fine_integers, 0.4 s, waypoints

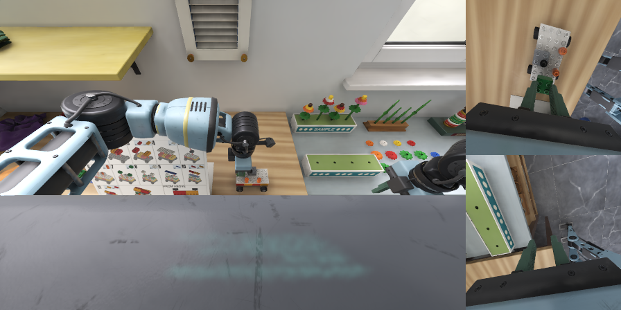R 262 -437 172, 0 1 -100, -100 -1 0, 30. L 385 -29 119, 0 0 -100, -100 -1 0, 25. Base. Head 0 57. Camera 117 0 623, 55 0 -84, 0 -100 0
26160,-43742,17241,-22284,22074,87,3036,38459,-2924,11895,-22256,22089,0,2468,0,0,0,8,9943

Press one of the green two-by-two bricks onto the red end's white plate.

26157,-43743,17237,-22287,22073,89,3036,38450,-2900,11889,-22255,22086,11,968,1,20,0,21,9922
